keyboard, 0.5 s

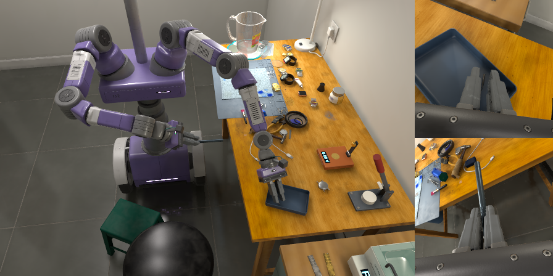R -64 930 815, 76 60 22, 2 33 -95, 10. L 244 1032 619, 26 65 -71, -94 0 -34, 15. Camera 1057, -1 75 67, 100 2 0

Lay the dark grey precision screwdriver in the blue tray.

R> d7 r2 w5 k11 q12 l1 x10 L> a24 r46 w30 e8 l4 z4
